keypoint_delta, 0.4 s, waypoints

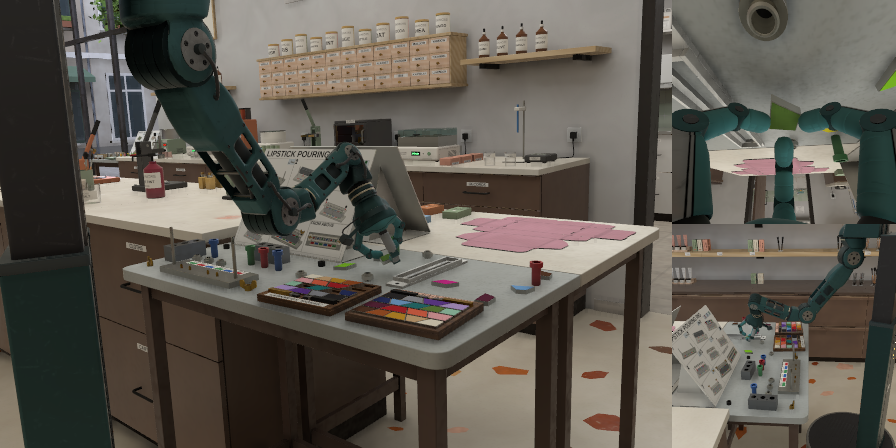R 109 324 1345, 34 87 34, -25 -26 93, 24, tips 0 -23 137, 21 12 137, -11 6 132. Base. Camera 362, -1 18 98, 100 5 0

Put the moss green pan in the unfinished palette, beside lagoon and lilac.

R457488444447507526423522478t500506497i492495495m500500500 B500500500
